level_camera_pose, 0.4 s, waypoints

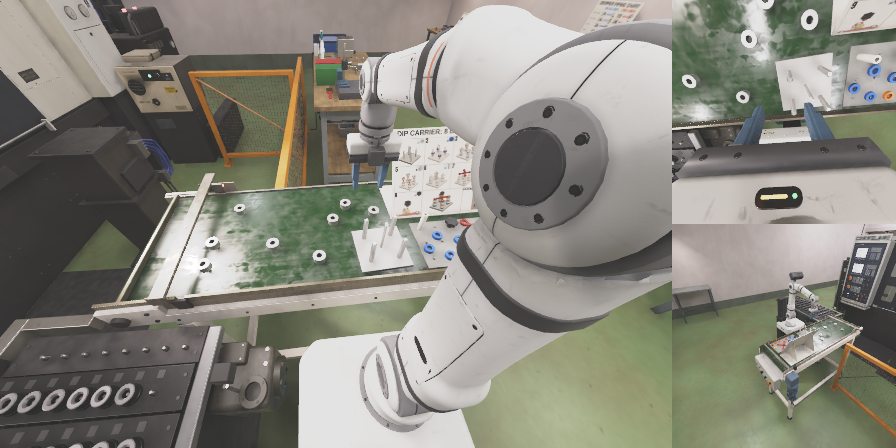R 80 350 454, -1 100 0, 99 1 10, 53. Base. Head -6 48. Camera 597, 0 74 67, 100 0 0
R520588364499600500599501510053 B500500500 E500500

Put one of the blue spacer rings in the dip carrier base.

R550612358500600500599500510046
